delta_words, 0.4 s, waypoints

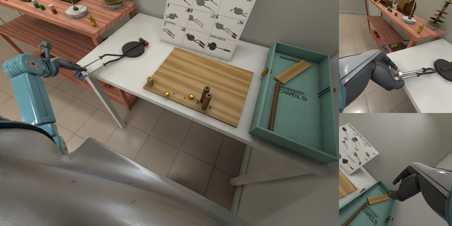R 457 225 313, 12 87 49, 20 -50 84, 12, tips 15 28 124, 15 67 126, 6 44 74. L -402 447 502, 61 66 45, 74 -26 -62, 23, tips 14 -20 124, 15 -73 126, 6 -44 70. Base. Head 26 59. Camera 514, 0 86 51, 100 0 0

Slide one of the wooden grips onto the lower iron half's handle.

R right 0 open 1t500500501i501500500m500500500 L left 22 up 6 near 22 open 1t500501500i500500500m500500504 B500500500
